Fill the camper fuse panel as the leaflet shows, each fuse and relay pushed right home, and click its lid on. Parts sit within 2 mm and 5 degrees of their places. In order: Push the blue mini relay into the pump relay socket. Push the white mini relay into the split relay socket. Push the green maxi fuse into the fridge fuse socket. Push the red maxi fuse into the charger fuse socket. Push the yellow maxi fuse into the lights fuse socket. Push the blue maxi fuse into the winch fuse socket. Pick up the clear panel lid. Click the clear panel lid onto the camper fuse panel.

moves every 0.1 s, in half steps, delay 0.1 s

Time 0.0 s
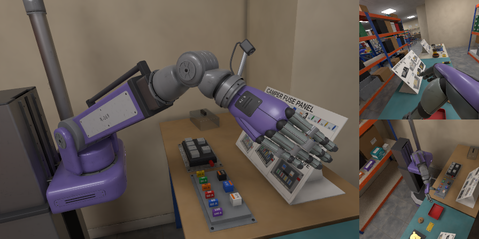C521 R553540341576565506509499400093t515490622i521603619m504605623r487605619l472601598e491521379

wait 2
Ri501500500r500493502l500498501
Ri502500500m501500500r500464501l501481507
Rm502500500r501442485l504457503
Rm502500500r503440464l509440482
Ri501500500r504462462l509452467
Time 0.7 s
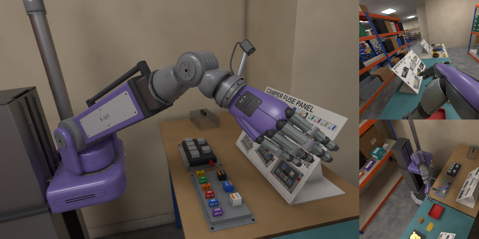C521 R553540341576565506509499400093t515490622i523603619m505605623r487570620l473581605e491521379

Rr503484473
Rr501498490l502495487
Rr500499495l502499498
Rl501499498 B496501500
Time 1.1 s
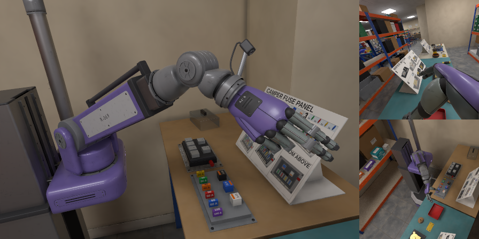C521 R553540341576565506509499400093t515490622i524603619m506605623r491532581l481533574e491521379

Rr500499497 B486503500
B473506500
Rl501500498 B460509499
R494496501l501500499 B450512499
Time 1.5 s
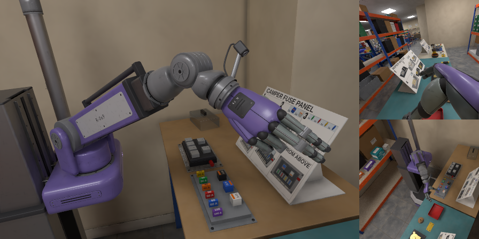C521 R548541341576565506509499400093t515490622i524603619m506605623r491532579l481532572e485521378

B443513499
B438514500
B438515500
B442514499
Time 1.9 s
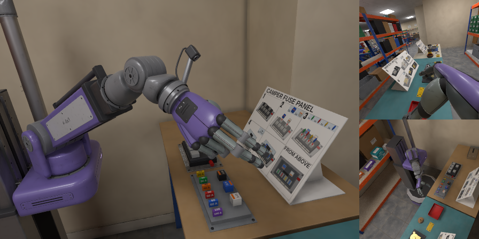C521 R520540341576565506509499400093t515490622i524603619m506605623r491532579l481532571e455521378

B448512499
B456510499
B469507500
B483504500
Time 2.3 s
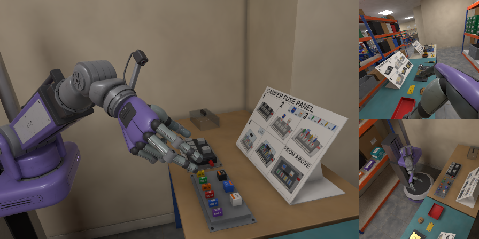C521 R500540341576565506509499400093t515490622i524603619m506605623r491532579l482532571e439521378

hold
hold
hold
hold
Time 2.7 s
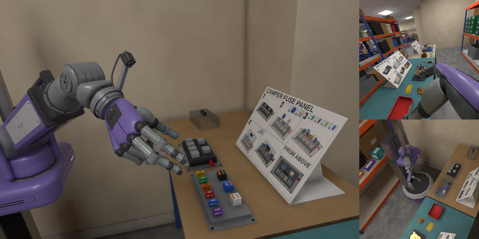C521 R496540341576565506509499400093t515490622i524603619m506605623r491532579l482532571e435521378

R511508518499500504500t500502500i500499500m500498500
R524522538498500510500t500505500i500496501m500495500
R537538557497500520500t500508500i500493502m500492500
R546550568497498528500t500510500i500491503m500490500
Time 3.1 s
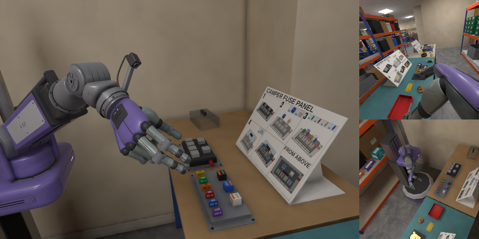C521 R498542344574567506509498400093t515492622i524602619m506603623r491532579l482532571e437522381

R551556575496498534500t500511500i500491503m500489500
R550558579496498536500t500511500i500491502m500489500
R548558579496498536500t500511500i500491501m500489500
R546560578496498536500t500509500i500491500m500489500
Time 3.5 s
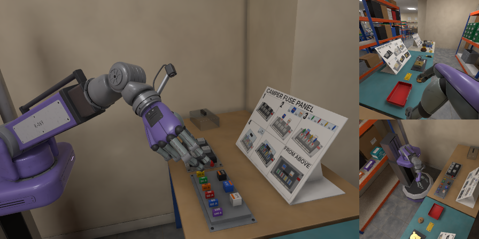C521 R508554359557582504510498401070t515505622i524591623m506590623r491532579l482532571e452525393

R546560580496498536500t500507500i500490500m500489500
R544560580496498536500t500505500i500490500m500495500
R542562580496498536500t500505500i500495500m500495500
R540564579498498536500t500506500i500496500
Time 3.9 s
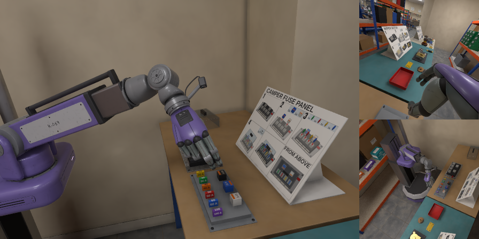C521 R518569377532595501512497401046t515516622i524577623m506577623r491532579l482532571e473531410

R537566581498496536500t500504499i499495500m500493499r500499498l501500499
R535566581498496536500t500496500i500499500m500499500r500500499l501500500
R534566578498498534500t500498500i501500500
R532566576499498532500t500502500i500501500
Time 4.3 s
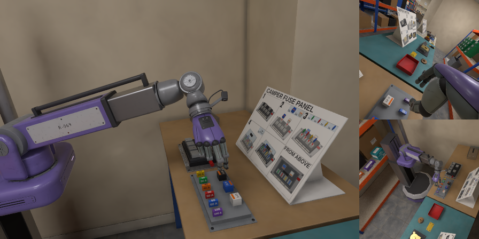C521 R524581392510599500514498401038t515519622i523573623m506572623r491531578l482532570e487537421

R527562569497498528500t501514497i499493499m500494498r500499498l501500499
R523556560498498522500t500502500i499500500m501500500r500499500l500501500
R515546543500500514500t500499500i500502500m500501500
R510534528501500508500r500500501
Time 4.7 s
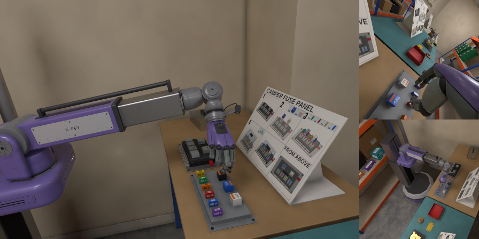C521 R529595406490599498515499401030t516525621i523570623m506571622r491531577l482532570e501547434

R504518513l501500501
Rm500501500
hold
hold
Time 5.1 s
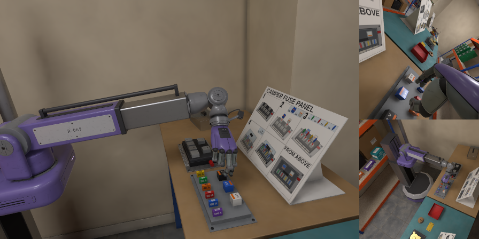C521 R531600410486599498515500401038t515521621i523574623m506574623r491531579l482532571e505551437

R498498500r500500499
hold
R496496499
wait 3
R502510498
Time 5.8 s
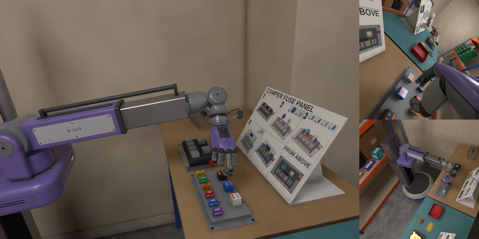C521 R530599410486599498515500401038t515521621i523574623m506574623r492531578l482532571e504551437

R506524499
R508542499
R506552499
R504556499
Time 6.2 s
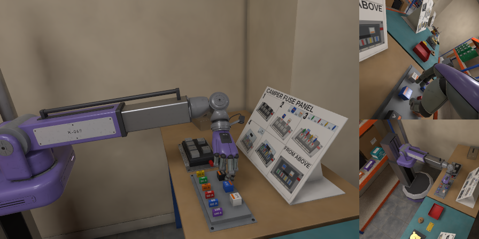C521 R532606410486599498515500401038t515521621i523574623m506574623r492531578l482532571e506555437

R500550500t500501500i500499500m500499500
R500538500t500504500i500495500m500496500
R498524500
R498510498t500504500i500495500m500496500
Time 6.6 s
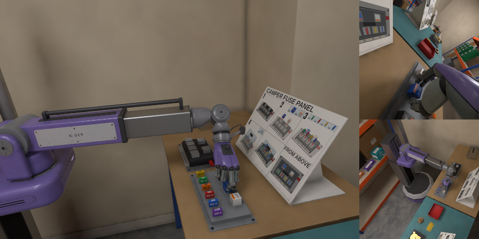C521 R532615410486599498515500401034t515523621i523572623m506572623r492531578l482532571e506564437

Rt500503500i500495500m500496500
Ri500495500m500496500
Rt499503500i500495500m500496500
Rt500499500i500499500m500501500
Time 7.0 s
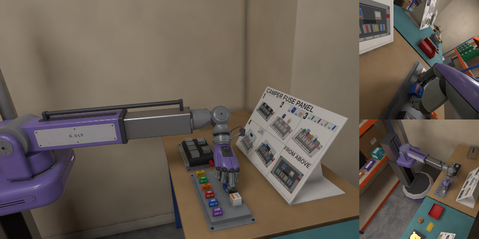C521 R532616410486599498515500401026t515526622i524567623m506568623r492531578l482532571e506566437

Rt500504499i500497499m500498499r500500498l500500499
Rt501510497i499494498m500496498r500499496l501499497
Rt501513496i499492498m500493498r500499496l502499496
Rr500499496l502499496
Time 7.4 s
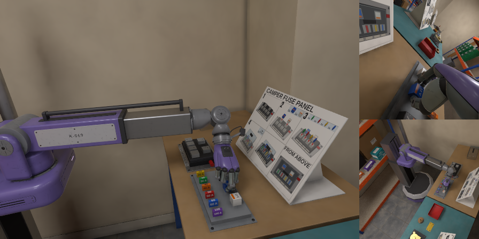C521 R532616410486599498515500401024t515527621i524566623m506567622r492531576l482532568e506566437

R498496500t501512497r500499496l502499496
R498490500r500499496l501499496
R498482500r500499496l501499496
R498474500r500499496l501499496
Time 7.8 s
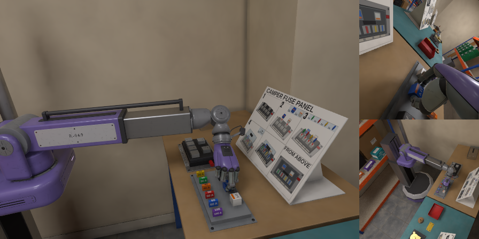C521 R532615410486599498515500401024t515528621i524566623m506567622r492529572l484530563e506565437

R497464506502496498500r500499496l501500497
R495452517502490498500r500499496
R493452529502482498500r500499496l500501499
R492462537504470499500
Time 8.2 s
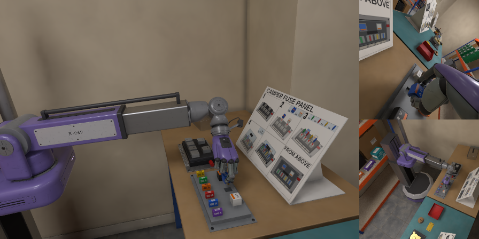C521 R532606414487599498521501402024t515527621i524566623m506566622r492528568l484530559e503557439

R490474539507462497500r500500497l500501499
R490480537505462497500
R490484535505462497500
R492488535505460497500r500501497
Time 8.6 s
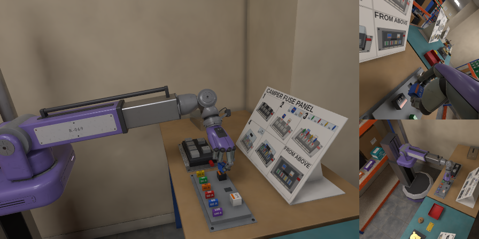C521 R530602421489599498544503410024t515527621i524566623m506566622r492528566l483531557e496553442

R491488533507460497500
R491490533505462497500
R491492531505462497500
R493492531505460497500
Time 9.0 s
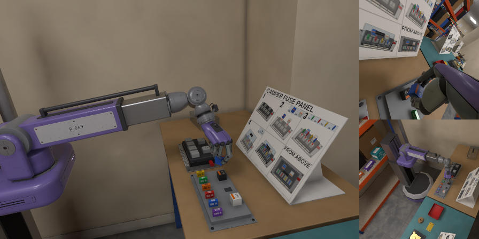C521 R529601428491600498567505426024t515527621i524566623m506566622r492529564l483531557e488551444

R493492531505460497500
R493494531505460495500
R491494531505460495500
R491494531505462497500
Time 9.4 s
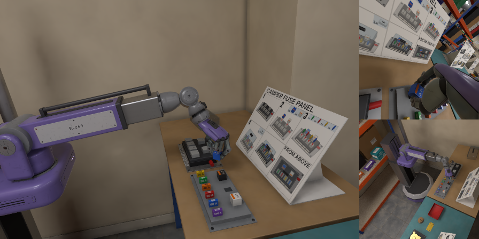C521 R528600435494600499586504449024t515527621i524566623m506566622r492529564l483531557e481551444

R491494531503462496500
R493496531503460496500
R493496529503460496500
R493496529505460497500
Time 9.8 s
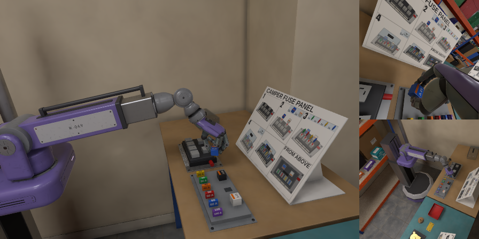C521 R527599443497600499598503478024t515527621i524566623m506566622r493529564l483531557e475550443

R491496529503462496500
R491496529503462496500
R493496531503460496500
R493498531503460496500
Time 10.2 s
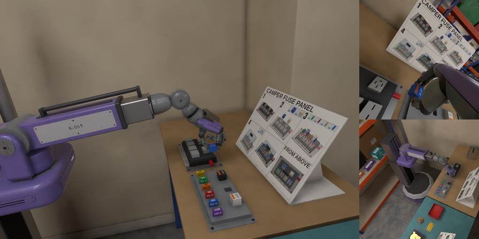C521 R526598448499600499600501503024t515527621i524566623m506566622r493529564l483531557e473551442

R493498529503460496500t502512497
R491498529503460496500
R493498531500460498500
R493498531500460498500
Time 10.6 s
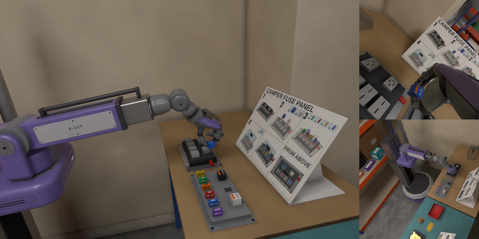C521 R524598456502600500594498534024t516527622i524566623m506566622r493529564l483531557e473551440

R493498531501460496500
R491500531501462496500
R491500531501462496500
R493500531500460498500
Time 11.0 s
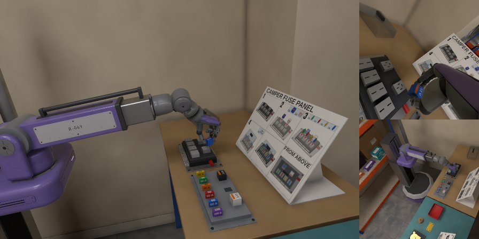C521 R523598462505600500583496556024t516527622i524566623m506566622r493529564l483531557e475551440

R493500531500460498500
R493500531498460498500
R491500531499460496500
R493500531499462496500
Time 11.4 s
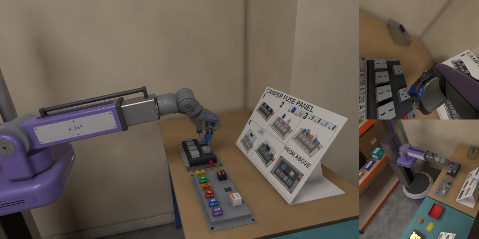C521 R522599469507600501560495580024t516527622i524566623m506566622r493529564l483531557e479552442

R493500529498462498500
R493500531498460498500
R493502531499460496500
R493502533499460496500
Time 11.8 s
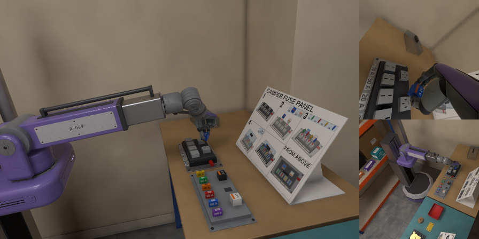C521 R521599475509600501539495592024t516527622i524566623m506566622r493529564l483531557e483552444

R493502533496460497500
R493502533496462497500
R490502535497462495500
R490504537497462495500
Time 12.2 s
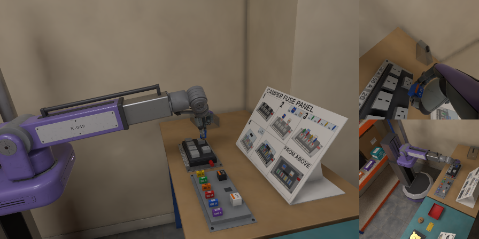C521 R520600483512599501512497599024t516527622i524566623m506566622r493529564l483531557e489552449

R492506539496466497500
R492510535498472498500
R494510527498482500500
hold
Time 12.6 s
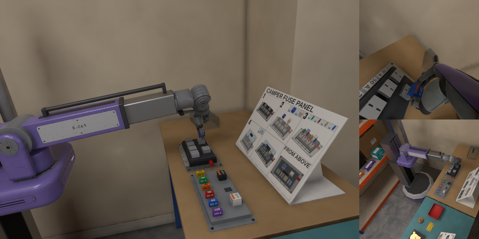C521 R518602491514599502489499599024t516527622i524566623m506566622r493529564l483531557e493553456

hold
hold
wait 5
R497500495500498498500
R493504495499498496500
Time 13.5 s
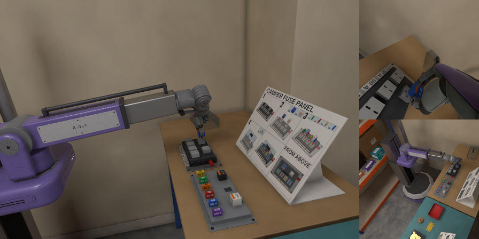C521 R518602491513599502487500599024t516527622i524566623m506566622r493529564l483531557e494554458

R493506495
R496506497
R500506498
R498506498
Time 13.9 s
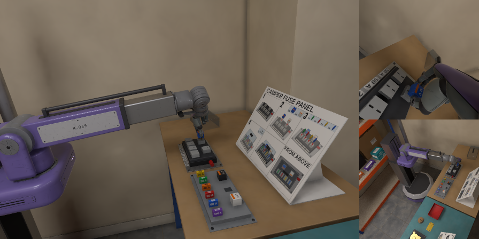C521 R517604491515599501486501599024t516527622i524566623m506566622r493529564l483531557e493555458

R498506498
R498506500
Rt500512496
R498502498
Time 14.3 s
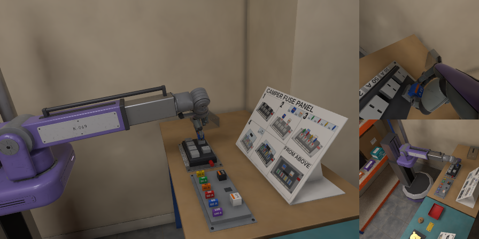C521 R517605491515599501486501599024t516527622i524566623m506566622r493529564l483531557e493556458

hold
hold
R500504498t502520493i499489498m499491497
R500506498t503529487i498483495m499486494
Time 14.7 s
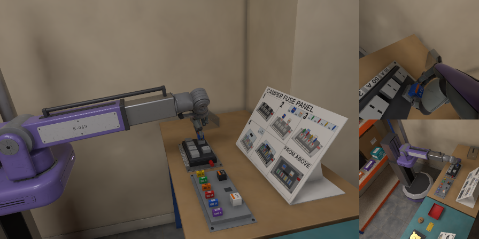C521 R517606491515599501487501599024t515528621i524566623m506566622r493529564l483531557e492556458

R500510498t504530487m499485494
R498514498t504530487i497482495m499484494
R498518498
R500522498
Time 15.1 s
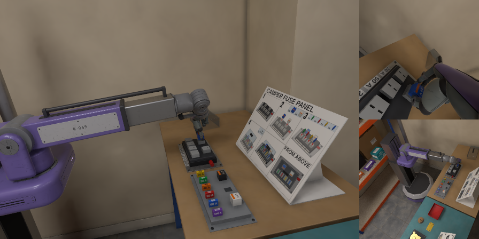C521 R517606491515599501486501599022t515529621i524565623m506566622r493529564l483531557e492557458

R502524498
R500522498
R500520498
hold
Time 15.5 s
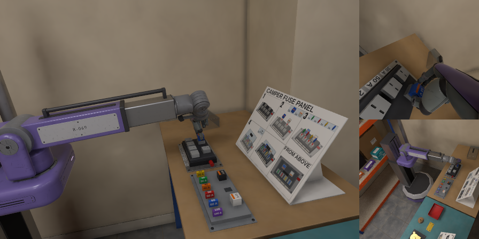C521 R517608491516599502486500599022t515529621i523565623m505566622r493529564l483531557e492559458

hold
R502512498t502516495i500491498m500492497r500500499l501500500
R502506498t500500501i500501500m500501500r500500499l500500499
R500500498t500499500r499500500l500500501
R500496498r499500500l500500501
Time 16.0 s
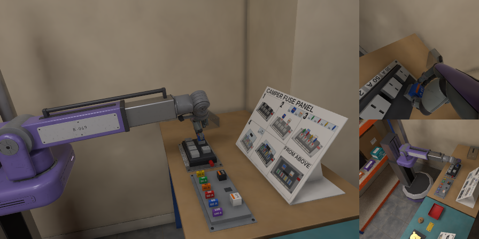C521 R517608491515599501486501599025t515527622i523567623m505567623r493529564l483531556e492558458

Rt500500499i499500500m500501500r500500501
Rt500500499i500501500r501500500
Rt500496500i500505500m500505500
Rt500493500i501508499m500506500r500500504l500501504
Rt500495501i501505500m501505500r499502509l499500506
